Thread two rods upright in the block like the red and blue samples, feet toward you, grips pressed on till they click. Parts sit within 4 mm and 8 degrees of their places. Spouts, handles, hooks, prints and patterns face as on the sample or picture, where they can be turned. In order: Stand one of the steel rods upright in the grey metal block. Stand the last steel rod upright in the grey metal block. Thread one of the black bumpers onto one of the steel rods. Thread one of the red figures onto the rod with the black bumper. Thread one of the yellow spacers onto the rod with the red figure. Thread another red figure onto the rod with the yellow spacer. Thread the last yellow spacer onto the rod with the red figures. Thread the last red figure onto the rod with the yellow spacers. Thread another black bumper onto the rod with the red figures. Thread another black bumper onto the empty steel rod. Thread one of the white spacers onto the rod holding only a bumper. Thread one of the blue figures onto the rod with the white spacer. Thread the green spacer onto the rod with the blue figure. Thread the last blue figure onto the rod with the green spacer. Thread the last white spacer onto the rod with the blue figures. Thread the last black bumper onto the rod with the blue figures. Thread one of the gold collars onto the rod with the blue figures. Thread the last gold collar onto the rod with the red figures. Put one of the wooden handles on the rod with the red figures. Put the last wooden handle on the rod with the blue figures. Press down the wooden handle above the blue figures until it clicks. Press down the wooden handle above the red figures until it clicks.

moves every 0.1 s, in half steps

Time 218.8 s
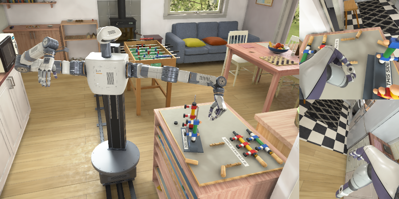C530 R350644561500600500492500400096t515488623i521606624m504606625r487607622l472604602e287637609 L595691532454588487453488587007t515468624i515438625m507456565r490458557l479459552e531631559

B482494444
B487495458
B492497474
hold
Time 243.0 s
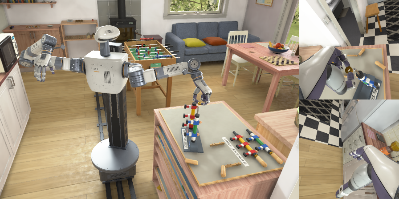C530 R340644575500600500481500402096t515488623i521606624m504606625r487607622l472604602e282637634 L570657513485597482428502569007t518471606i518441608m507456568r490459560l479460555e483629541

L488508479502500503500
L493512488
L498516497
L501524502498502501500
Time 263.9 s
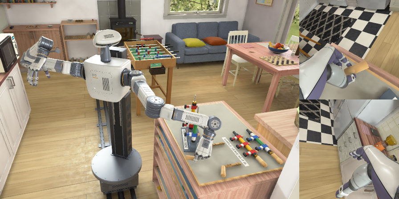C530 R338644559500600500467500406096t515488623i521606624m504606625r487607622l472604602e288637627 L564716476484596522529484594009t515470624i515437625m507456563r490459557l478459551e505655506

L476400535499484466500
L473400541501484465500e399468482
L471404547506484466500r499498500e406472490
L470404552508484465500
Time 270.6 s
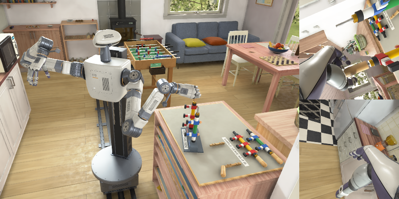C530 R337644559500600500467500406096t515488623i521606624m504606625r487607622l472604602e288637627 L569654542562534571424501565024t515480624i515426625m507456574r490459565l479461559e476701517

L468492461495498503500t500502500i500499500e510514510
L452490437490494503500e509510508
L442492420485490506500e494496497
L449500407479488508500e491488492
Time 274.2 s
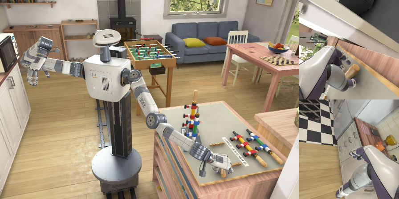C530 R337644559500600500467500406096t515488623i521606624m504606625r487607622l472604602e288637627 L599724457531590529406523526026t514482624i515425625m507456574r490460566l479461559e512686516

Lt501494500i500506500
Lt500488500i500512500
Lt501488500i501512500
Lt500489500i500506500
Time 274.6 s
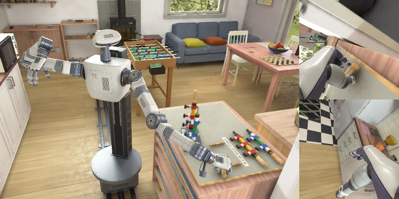C530 R337644559500600500467500406096t515488623i521606624m504606625r487607622l472604602e288637627 L599725457531590530406523526012t514473624i515436626m507456574r490460566l479461559e512686516

Lt501500500
Lt502489496i502514495m500500499r500500499l500500499
Lt503477491i505528488m500500497r500500497l500500497
Lt503474490i505527488
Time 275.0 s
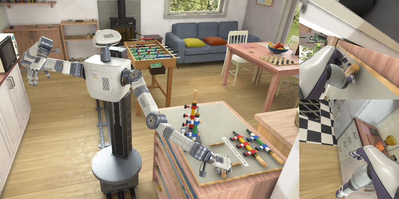C530 R337644559500600500467500406096t515488623i521606624m504606625r487607622l472604602e288637627 L599725457531590530406523527009t514471624i517438625m507456572r490460564l478461557e512686516

Lt502483495i502518494m500500497r500500497l501499497
Lt502486496i501515495m500500497r500500497
Lm500500497l501499498
Lm500500497r500500497l500500498
hold
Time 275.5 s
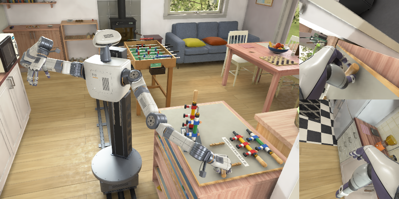C530 R337644559500600500467500406096t515488623i521606624m504606625r487607622l472604602e288637627 L599725457531590530406523527009t514471624i516438625m507456568r490460560l479460554e512686516

L500496500m500500497r500499497l500500498
L500482500495496503500
L499464503489492504500m500500497r500499498l500499498
L493450508481488507500
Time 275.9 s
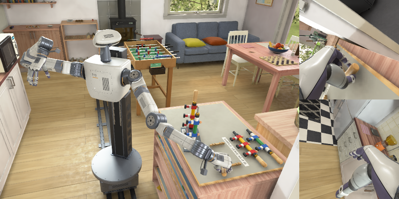C530 R337644559500600500467500406096t515488623i521606624m504606625r487607622l472604602e288637627 L599721457529592527405523523009t514471624i516438625m507456565r490459557l478459552e511686516

L485446513473486506500
L471442521470482504500m500499499r500499499e446522490
L458438531469480502500e432526491
L448434537468480497500t502484495i502517494r500498499e427528494
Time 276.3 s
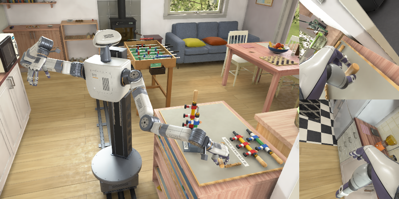C530 R337644559500600500467500406096t515488623i521606624m504606625r487607622l472604602e288637627 L593709460523597509403523506010t514471624i516438625m507455563r490458556l478459551e500690514

L442432543469478495500t503480493i504521492
L434432545470478492500t503477492i504524490
L430430547472478491500t504473490i505527488
L429430548474480487500t504470488i506530486r499500500
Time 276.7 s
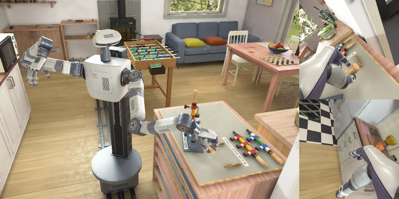C530 R337644559500600500467500406096t515488623i521606624m504606625r487607622l472604602e288637627 L580694469529595491405527486009t515471624i515438625m507455563r490457556l478459551e484696514

L430430550474480487500t505467486i507533484
L433430552474480487500
L438428557471482486500e472526519
L444428560470482487500t504467486e510542529
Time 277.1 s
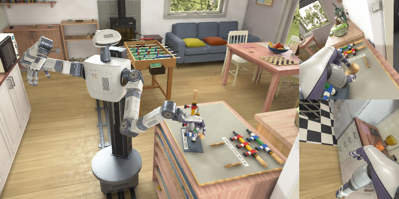C530 R337644559500600500467500406096t515488623i521606624m504606625r487607622l472604602e288637627 L566679480540589476411531467009t515471624i515438625m507455563r490457556l478459551e473700517

L454430564469484490500e532540528
L464432565467486491500e522520515
L473434564467486491500
L480436565465486492500
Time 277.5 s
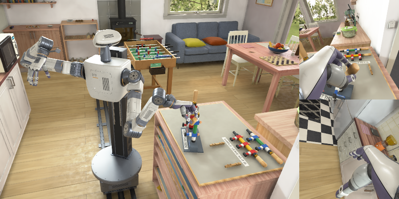C530 R338644559500600500467500406096t515488623i521606624m504606625r487607622l472604602e288637627 L558664494549578461418527450009t515471624i515438625m507455563r490457556l478459551e476706520

L490440566466488494500
L503446565466490497500t503474490i505526488m500500499l500499499
L512450565464490498500t503479492i504522491
L515454563465488495500t502486496i503515495r500499499
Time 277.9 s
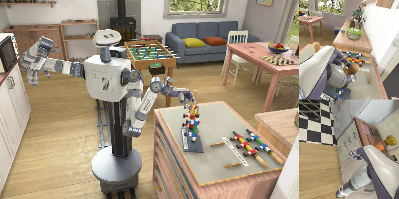C530 R337644559500600500467500406096t515488623i521606624m504606625r487607622l472604602e288637627 L558652507555564446423515438009t515471624i515438625m507455562r490457556l478458550e476700516

L516458555466488494500e505472481
L516466544468486493500i502515495
L516474532470486492500
L513486515479488491500
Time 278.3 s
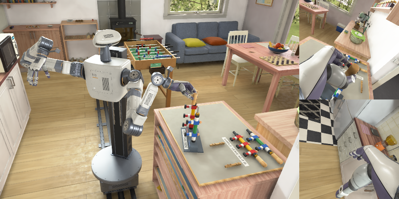C530 R337644559500600500467500406096t515488623i521606624m504606625r487607622l472604602e288637627 L562644517564547439430502429010t515472624i515438625m507455562r490456555l478458550e478696514

L511492503486490492500
hold
L502500499
hold
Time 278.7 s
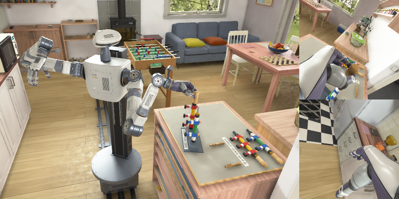C530 R337644559500600500467500406096t515488623i521606624m504606625r487607622l472604602e288637627 L563643517568541439433500426010t515472624i515438625m507455562r490456555l478458550e478698515

hold
L509506492
L519510485
L521510481499500498500
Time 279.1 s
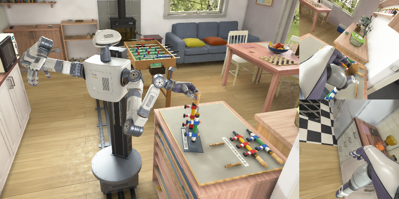C530 R337644559500600500467500406096t515488623i521606624m504606625r487607622l472604602e288637627 L566644515568541439433500426010t515472624i515438625m507455562r490456555l478458550e478698515

L518510483
L511512491
L503514498500498500500
L500514500500496500500
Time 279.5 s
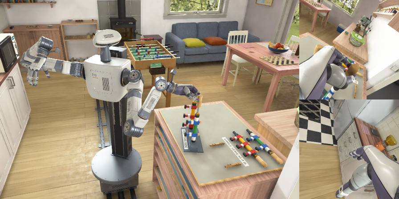C530 R337644559500600500467500406096t515488623i521606624m504606625r487607622l472604602e288637627 L568647513569540439434500425010t515472624i515438625m507455562r490456555l478458550e478700516

L497514499
L499510498
L500504500
hold
hold
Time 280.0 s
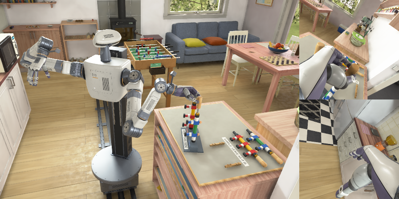C530 R337644559500600500467500406096t515488623i521606624m504606625r487607622l472604602e288637627 L568648513569540440434501425010t515472624i515438625m507455562r490456555l478458550e477702518

L500508500500498500500e509514511
L500518500500496500500e512528521
L500524500500496500500e512532525
L500524500500496500500e507528524
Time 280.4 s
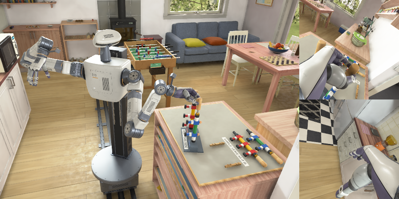C530 R337644559500600500467500406096t515488623i521606624m504606625r487607622l472604602e288637627 L568651513571540441436501423010t515472624i515438625m507455562r490456555l478458550e479707521

L497522499e500522521
L497520499500498500500t501488497i502511497e495516515
L500512500500498500500t500496499i500504499e496508509
Lt500501500i500499500
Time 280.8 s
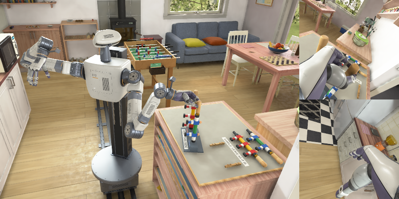C530 R337644559500600500467500406096t515488623i521606624m504606625r487607622l472604602e288637627 L567655513572540443437501422011t515472624i515438625m507455562r490456555l478458550e478711525

Lt500503500i500497500
Lt500505500i500495500
Lt500509500i500490500m500501505r500502504l500500503
Lt501505500i500492500m499501508r501504505l500502503
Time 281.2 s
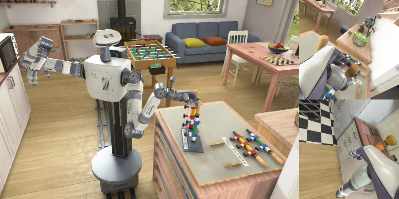C530 R337644559500600500467500406096t515488623i521606624m504606625r487607622l472604602e288637627 L568655513572540443438501422020t514478624i515431625m507456563r490457556l478458551e478711525

Lm499501509r500501504l501502504
Lr500500503l501502506
Lm500500504r500499504
Ll501501504
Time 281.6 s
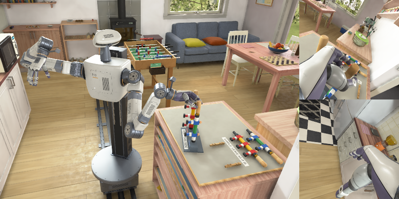C530 R337644559500600500467500406096t515488623i521606624m504606625r487607622l472604602e288637627 L568655513572540443438501422024t515480624i515426625m506457572r490459562l478460557e478711525

Lr500500502
Lm500500501r500500502
L497500502
L482496513504500502500r500501501e513506506
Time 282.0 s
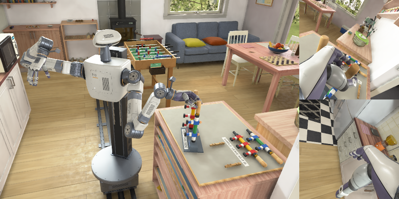C530 R337644559500600500467500406096t515488623i521606624m504606625r487607622l472604602e288637627 L567655514572540443438501422024t515480624i515426625m506457574r490459565l479461559e478711525

L466496524507498505500r500501501e522510510
L454504531515496510500e506506506
L445514532524494514500e484500500
L443526521525494516500e473502502
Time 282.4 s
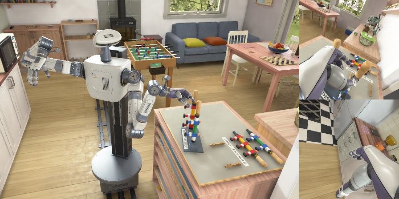C530 R337644559500600500467500406096t515488623i521606624m504606625r487607622l472604602e288637627 L556657520570552451440506420024t515480624i515426625m506457574r490460566l479461559e479712526

L450534510525492516500e470508508
L467532503520494514500e477508509
L484524500513496511500e485504506
L493514500507498505500
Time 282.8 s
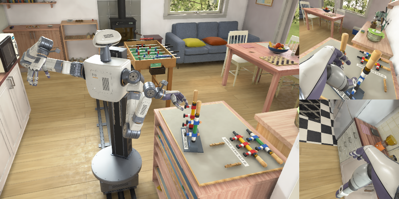C530 R337644559500600500467500406096t515488623i521606624m504606625r487607622l472604602e288637627 L550664522567564461442511419024t515480624i515426625m506457574r490460566l479461559e474713528

L497504499
hold
hold
hold
R500494500 L502494499
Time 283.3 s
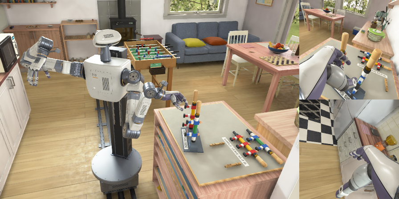C530 R337644559500600500467500406096t515488623i521606624m504606625r487607622l472604602e288637627 L550664521567564462442512419024t515480624i515426625m506457574r490460566l479461559e474714528

R500484500e500484500 L500482500e501482497
R500470500e500470500 L500470500e500470500
R500460500e500460500 L501460502e500460500
R501452502e501456497 L501454502e501454495
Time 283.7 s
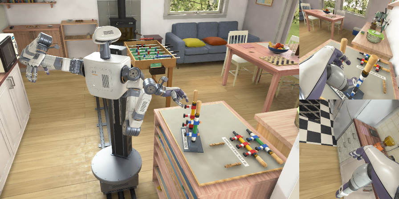C530 R337637559500600500467500406096t515488623i521606624m504606625r487607622l472604602e288631626 L550656522567564462442512419024t515480624i515426625m506457574r490460566l479461559e474708527

R500448500e501454495 L500450500e502450492
R499454498e501458497 L499456498e501456497
R499460498e500460500 L499460498e500458500
R500464500e500460500 L500462500e499462503
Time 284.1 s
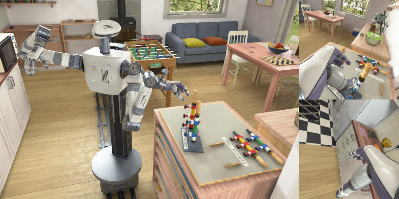C530 R337627559500600500467500406096t515488623i521606624m504606625r487607622l472604602e288622626 L550647521567564462442512419024t515480624i515426625m506457574r490460566l479461559e474698526

R501462502e500460500 L500460500e498460501
R500458500e500458500 L500458500e500458500
R500456500e500458500 L500458500e502458499
R500460500e500460500 L500460500e500460500
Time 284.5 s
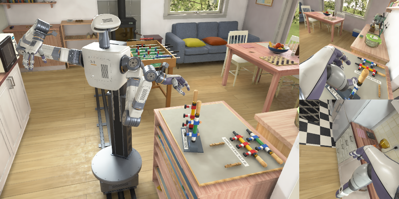C530 R337618559500600500467500406096t515488623i521606624m504606625r487607622l472604602e288613626 L550638521567564462442512419024t515480624i515426625m506457574r490460566l479461559e474689526

R500462500e500460500 L500462500e500460500
R500464500e500462500 L500464500e499462503
R500460500e500460500 L500460500e500460500
R500460500e500460500 L500460500e500460500
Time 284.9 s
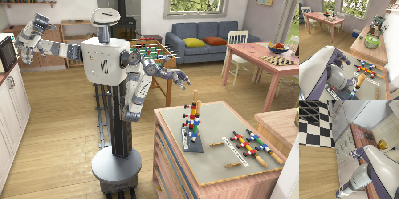C530 R337609559500600500467500406096t515488623i521606624m504606625r487607622l472604602e288605626 L550629521567564462442512419024t515480624i515426625m506457574r490460566l479461559e474681526

R500460500e500460500 L500460500e501460502
R500460500e500460500 L500462500e499460503
R500460500e501458502 L500462500e498460501
R500466500e500462504 L500466500e499464505
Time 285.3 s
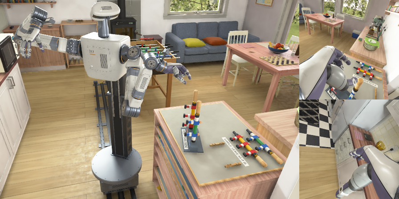C530 R337601559500600500467500406096t515488623i521606624m504606625r487607622l472604602e288596626 L550621521567564462442512419024t515480624i515426625m506457574r490460566l479461559e474672526

R500478500e499470505 L500476500e497474511
R500490500e499486503 L500488500
Re501494502
hold
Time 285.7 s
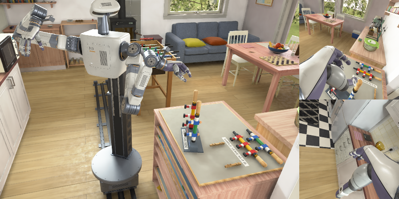C530 R337599559500600500467500406096t515488623i521606624m504606625r487607622l472604602e288592627 L550619521567564462442512419024t515480624i515426625m506457574r490460566l479461559e474669528

hold
hold
hold
Lt509495501i500492500m500500502r500500501
Lt536477495i500469497m499494525r500501512l500501503
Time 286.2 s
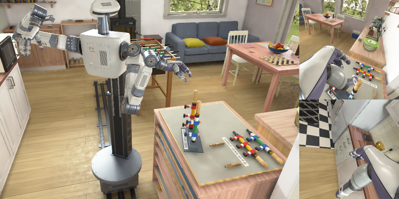C530 R337599559500600500467500406096t515488623i521606624m504606625r487607622l472604602e288592627 L550619521567564462442512419024t518479624i515424625m506457575r490460566l479461559e474669528

Lt550457481i505449486m497456550r497484541l498496523
Lt540441464i508446475m497411537r492437551l490467543
Lt505438456i508467480m497401499r492403521l484428530
Lt488458468i507486489m502437477r496416487l483423498
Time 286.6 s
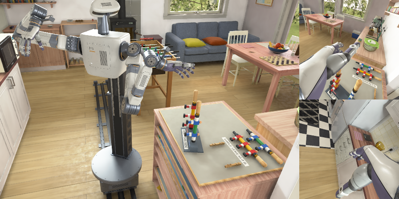C530 R337599559500600500467500406096t515488623i521606624m504606625r487607622l472604602e288592627 L550619521567564462442512419032t568408582i523362603m502360614r482380616l466408605e474669528

Lt485480485i504493493
Lt492494497m502493493r500487488
Lt496498500i501497496r500496496l499495496
L500510500505498504500l499499500
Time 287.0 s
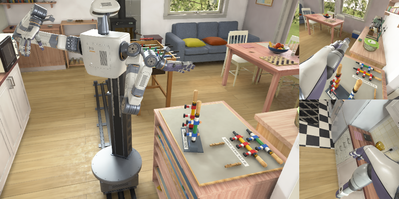C530 R337599559500600500467500406096t515488623i521606624m504606625r487607622l472604602e288592627 L550619521567564462442512419030t556396575i527357597m504347602r482356598l460377585e474669528

L499522498512494509500t499499499l499500500
L506534494521492513500
L514542492528492516500l500500499
L525548490530490520500
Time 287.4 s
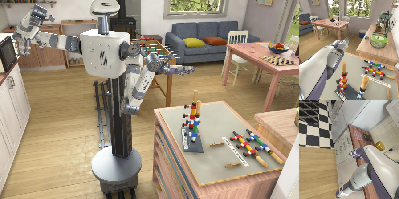C530 R337599559500600500467500406096t515488623i521606624m504606625r487607622l472604602e288592627 L552627521561576477445519418029t556396574i527357597m504347602r483355597l460378585e473669529

L533548490531488521500
L542548489530488520500
L547548489530488520500
L550548487530486520500
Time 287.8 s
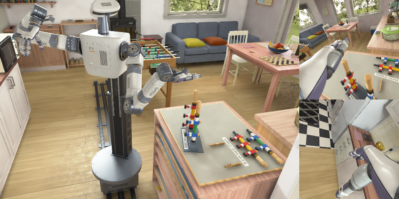C530 R337599559500600500467500406096t515488623i521606624m504606625r487607622l472604602e288592627 L560638520549587501450530419029t556396574i527357597m504347602r483355597l460377585e478668527

L551546489530484520500e522480478
L551548489530484520500e504468467
L546550487530486520500e505466469
L540550489527486519500e514470476
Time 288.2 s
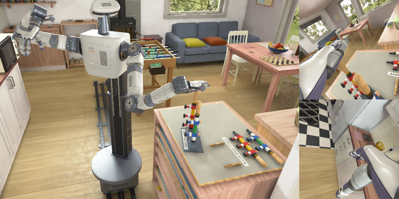C530 R337599559500600500467500406096t515488623i521606624m504606625r487607622l472604602e288592627 L570649518534590526454540421029t556396574i527357597m504347602r483355597l460377585e481662522

L533550493525484516500e519474480
L522542494519486512500e517480486
L510532497515490510500
L502518499
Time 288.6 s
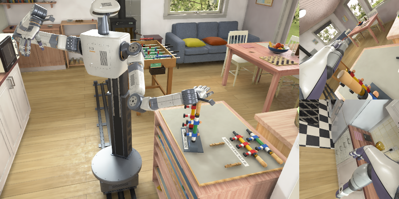C530 R338599559500600500467500406096t515488623i521606624m504606625r487607622l472604602e288592627 L574657518523588541457547423029t556396574i527357597m504347602r483355597l460377585e485658519

hold
hold
hold
L501518497
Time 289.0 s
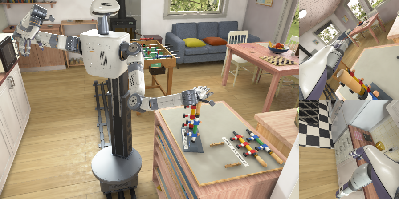C530 R337599559500600500467500406096t515488623i521606624m504606625r487607622l472604602e288592627 L573657518523588541457547423029t556396574i527357597m504347602r483355597l460377585e486658519

L501538497
L501546497
L502542499
L502536499
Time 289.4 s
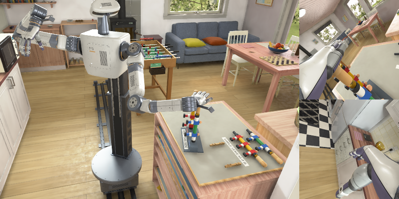C530 R337599559500600500467500406096t515488623i521606624m504606625r487607622l472604602e288592627 L574667517523588541457547423029t556396574i527357597m504347602r483355597l460377585e485661521

L502530499
L501524497
L502528496501500502500
L506534494
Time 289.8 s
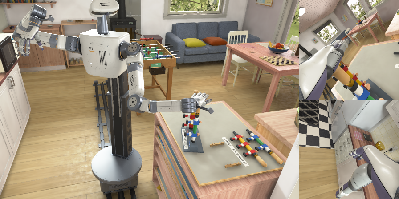C530 R336599560500600500467500406096t515488623i521606624m504606625r487607622l472604602e288592627 L574668517524588540457547422029t556396574i527357597m504347602r483355597l460377585e485662522

L506538494
L506538494
hold
L504538495
hold
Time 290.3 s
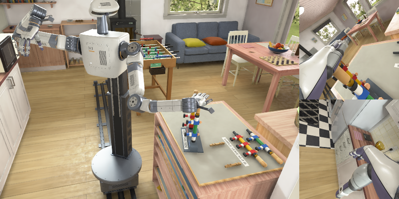C530 R336599560500600500467500406096t515488623i521606624m504606625r487607622l472604602e288592627 L574668517523589539457546422029t556396574i527357597m504347602r483355597l460377585e486661521

L504536495
L502528496
L501518497
L501508497504500500500
L500496500
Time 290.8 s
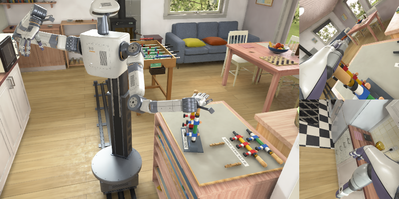C530 R337599559500600500467500406096t515488623i521606624m504606625r487607622l472604602e288592627 L574667517522589540457546422029t556396574i527357597m504347602r483355597l460377585e485662521

L498480501
L499466505
L499460531
L502468559e491510508
